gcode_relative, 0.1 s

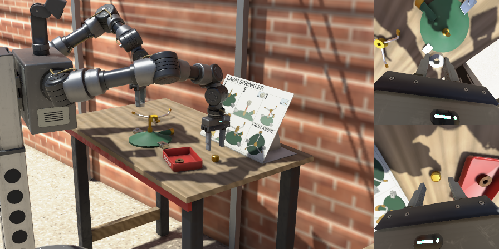R 627 -392 905, 0 0 -100, -98 -20 0, 57. L 456 -12 1003, -1 1 -100, -76 -65 0, 34. Base. Camera -283 -2043 1619, 41 86 -32, 90 -43 0

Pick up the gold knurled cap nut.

T1 G91 G1 X0.6 Y0.0 Z-1.3 A0.0 B0.0 C0.0 S59.7
T2 G91 G1 X4.1 Y-9.9 Z-5.9 A0.0 B0.0 C0.0 S0.0
